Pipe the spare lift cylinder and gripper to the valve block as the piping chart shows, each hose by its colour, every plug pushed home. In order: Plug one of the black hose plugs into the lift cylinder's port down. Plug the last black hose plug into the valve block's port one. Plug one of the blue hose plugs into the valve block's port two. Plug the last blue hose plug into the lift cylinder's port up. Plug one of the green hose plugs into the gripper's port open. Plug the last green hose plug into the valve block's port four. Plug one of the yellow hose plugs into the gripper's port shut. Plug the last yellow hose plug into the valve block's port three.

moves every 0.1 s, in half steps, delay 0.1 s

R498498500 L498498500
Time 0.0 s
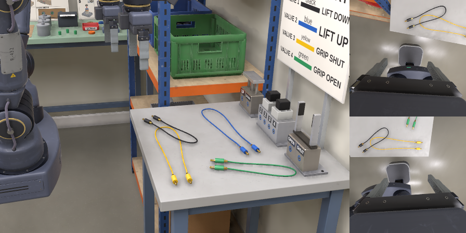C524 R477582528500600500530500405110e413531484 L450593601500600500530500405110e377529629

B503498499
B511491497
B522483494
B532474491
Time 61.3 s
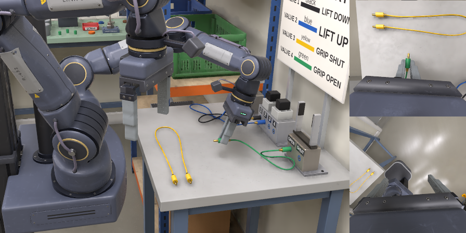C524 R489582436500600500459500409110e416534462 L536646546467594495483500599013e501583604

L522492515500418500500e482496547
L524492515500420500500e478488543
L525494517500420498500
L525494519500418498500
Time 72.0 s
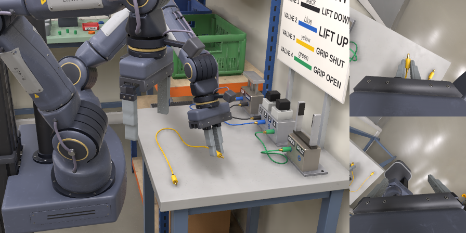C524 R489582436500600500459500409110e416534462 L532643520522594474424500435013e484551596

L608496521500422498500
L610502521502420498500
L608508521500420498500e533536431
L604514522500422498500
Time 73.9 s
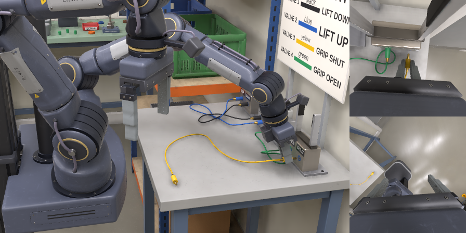C524 R489582435500600500459500409110e416534462 L579652529534594507522499402013e498572567

L511498505
L513498506
L515498506
L517498506
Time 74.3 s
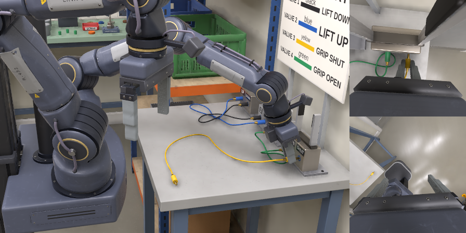C524 R489582435500600500459500409110e416534462 L582653530534594508522500403013e499575566

L519498507
L519498507
L519498507499500496500
hold
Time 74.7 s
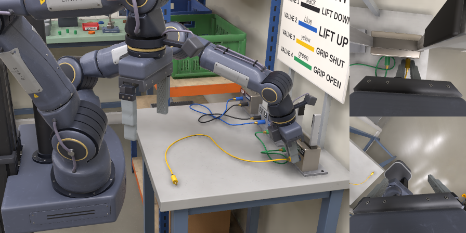C524 R488582435500600500459500409110e416534462 L584653530533594508522501402013e500578565

hold
L503498504
L496498501
L494498501
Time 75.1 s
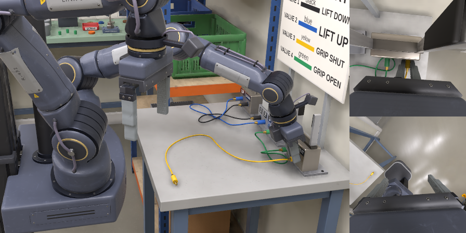C524 R488582435500600500459500409110e416534462 L585653530534594508522500403013e500578565

hold
hold
L494498501500500500514
L494498501500500500513
hold
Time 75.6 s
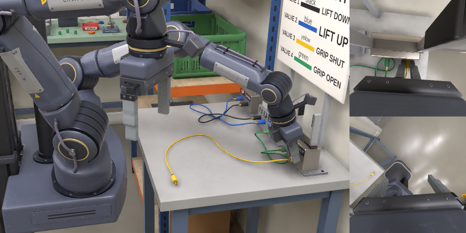C524 R489582436500600500459500409110e416534462 L585653530535594508522500403013e500577566

hold
hold
hold
hold
hold
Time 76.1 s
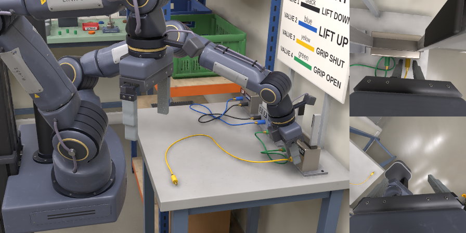C524 R489582435500600500459500409110e415534462 L584653530534594508522500403026e500577566

L494488501
L488478500
L473464496500508500500
L454458492500518500500
L428460488500534500500
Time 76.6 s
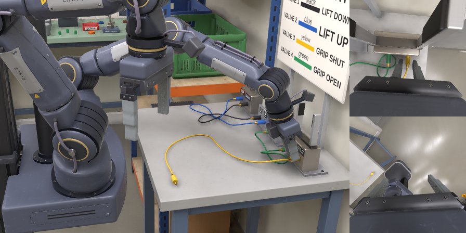C524 R489582435500600500459500409110e415534462 L582649530534594507520500402026e498573567

L405468483500548500500e462424560
L390478481500558500500
L382482478500566502503
L378488478500566502500
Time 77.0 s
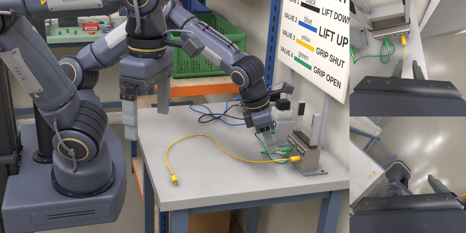C524 R488582436500600500459500409110e416534462 L564642526535593496488500401026e490557578

L378490478500566502500
L378496478500568502500
L376504481500568502500
L374510479500568502500
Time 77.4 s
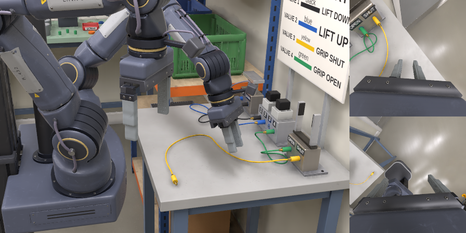C524 R489582435500600500459500409110e416534462 L539640521529594481444501417029e482548589

L376514479500568500500e491500540
L382518480500564500500e501508534
L389522485500560502500e507512523
L414530488500546502500
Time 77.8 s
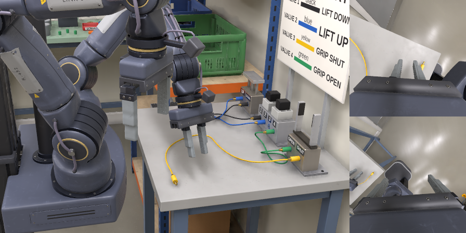C524 R488582436500600500459500409110e416534462 L513643517517594470412501453029e479547597

L440538492500532502500
L471536496500516502500
L488526500
L496512501
